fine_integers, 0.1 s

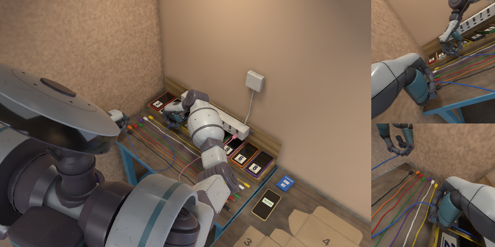R 744 160 37, -12 7 -99, 30 95 3, 0, tips 24 45 133, 27 71 136, 9 56 79. L 589 343 80, 29 -10 -95, -94 17 -30, 0, tips 24 -46 133, 28 -66 135, 9 -54 89. Base. Camera -199 -361 1177, 62 29 -72, 41 -91 -1
74401,16042,3701,-4539,-29732,-839,0,2446,4523,13320,2705,7053,13583,882,5570,7937,58902,34328,8015,-18880,22701,-3947,0,2416,-4643,13281,2770,-6559,13531,879,-5436,8911,0,0,0

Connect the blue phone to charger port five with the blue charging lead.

74577,15900,3801,-4545,-29742,-834,0,2746,6668,12070,3199,4901,12131,881,5529,7976,58888,34323,8016,-18883,22702,-3952,0,2431,-4862,13194,2803,-6293,13402,874,-5434,8897,13,-5,0
